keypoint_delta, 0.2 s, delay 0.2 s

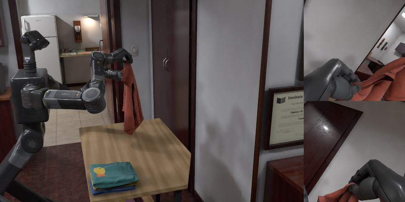R -146 319 1824, 56 61 56, 51 -79 35, 0, tips 15 41 124, 21 52 126, 4 48 126, -12 46 122, -28 48 109. L -160 455 1911, 37 29 -88, -93 13 -35, 0, tips 17 -39 124, 22 -52 126, 4 -47 123, -12 -47 122, -28 -49 110. Base. Camera 834, -1 30 96, 100 3 0

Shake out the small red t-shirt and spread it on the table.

R496507509500501500500501500t505539477i498476488m500487493r500500500l500500500 L513541478490472490491477489t504462478i496526487m501508495r500500500l500500500 B500500500
